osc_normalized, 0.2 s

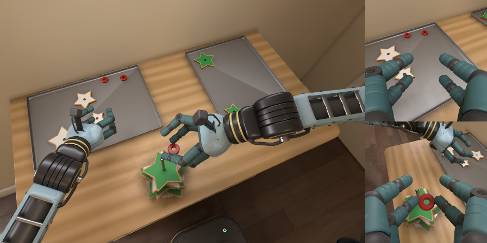R 417 81 241, 26 79 -56, 95 -31 0, 36, tips 19 -26 131, 19 26 131, -19 20 133, -19 -19 133. L 616 233 133, 78 -37 -50, -43 -90 0, 35, tips 19 26 131, 19 -26 131, -19 -29 131, -19 28 131. Base. Camera 270 129 668, 41 -19 -89, -37 -93 4

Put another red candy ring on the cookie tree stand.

[-0.037, 0.126, 0.003, -0.013, -0.005, 0.002, 0.36, 0.000, 0.000, 0.000, 0.000, 0.000, 0.000, 0.000, 0.000, 0.000, 0.000, 0.000, 0.000, 0.000, 0.000, 0.000, 0.000, 0.000, 0.000, 0.37, 0.000, 0.000, 0.000, 0.000, 0.000, 0.000, 0.000, 0.000, 0.000, 0.000, 0.000, 0.000, 0.000, 0.000, 0.000]
